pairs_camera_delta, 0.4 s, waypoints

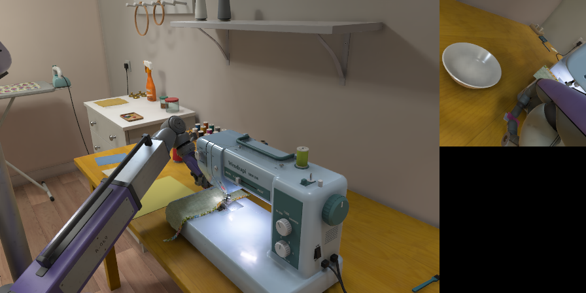R -47 142 1165, 2 93 37, 83 19 -53, 0, tips 17 37 104, 20 56 103, 7 32 73, -8 29 67, -16 31 59. Camera 579, -2 -93 -37

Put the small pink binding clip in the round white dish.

position x=+38 y=-29 z=+15 rotation rx=-1.3 ry=+0.9 rz=-2.0 thumb thumb_x=+1 thumb_y=+2 thumb_z=-2 index index_x=+1 index_y=-4 index_z=-2 middle middle_x=+0 middle_y=+0 middle_z=+0 ring ring_x=+0 ring_y=+0 ring_z=-2 little little_x=+1 little_y=+0 little_z=+1
